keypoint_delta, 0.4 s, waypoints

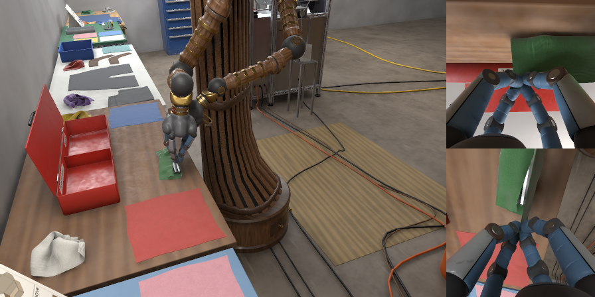R -192 657 1060, -14 99 -6, 93 11 -35, 0, tips 0 -11 182, 14 0 178, 3 7 182, -11 -2 181. L -253 655 1265, -76 57 -31, 64 57 -50, 7, tips 0 15 176, 8 3 173, 0 -11 174, -10 0 173. Base. Camera 1599, -2 51 86, 100 3 0

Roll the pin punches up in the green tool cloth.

R486491494508501504508500504t500521488i480500488m497472484r526502483 L492493500495496503504504496t500490493i491498495m500512493r510501494 B500500500
